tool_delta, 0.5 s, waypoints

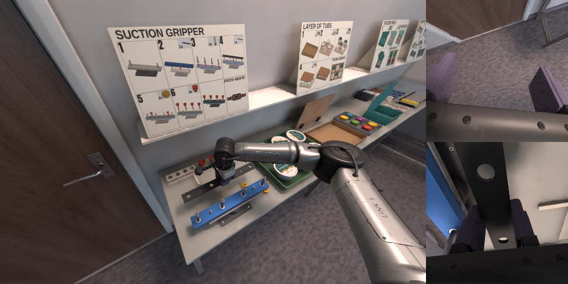R 40 528 353, 0 100 1, -47 -1 88, 35. L -472 270 -147, -21 79 58, 97 22 6, 94. Base. Head -24 42. Camera 640, 0 67 75, 100 0 0

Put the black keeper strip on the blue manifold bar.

R500413460500500499465 L500500500 B500500500 E500500
